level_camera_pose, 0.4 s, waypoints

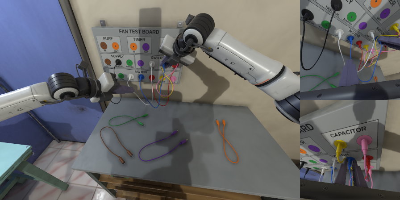R 72 213 528, -21 64 74, 90 42 -10, 17. L -92 297 426, 57 50 65, 70 -71 -8, 0. Base. Head 0 40. Camera 502, 0 64 77, 100 0 0
R518553382479564574590542490017 L477574357557550565570429492000 B500500500 E500500

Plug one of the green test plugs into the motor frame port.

R518553381479564574590542489026 L477574356557550565571430492033
